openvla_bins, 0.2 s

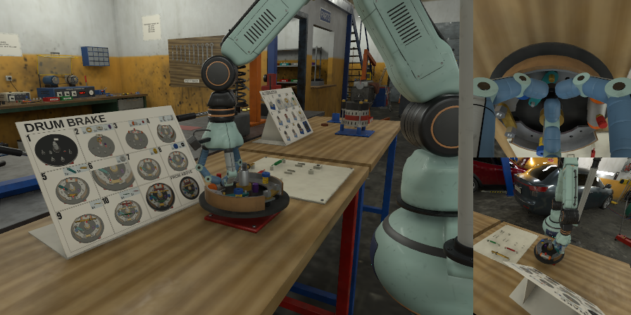R -31 62 778, 2 97 25, -38 -23 90, 10, tips 0 -13 132, 11 6 132, -11 7 132. Base. Camera 355, -1 -97 -25

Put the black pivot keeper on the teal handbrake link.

128 136 130 128 128 128 0 128 128 128 128 128 128 128 128 128 128 128 128
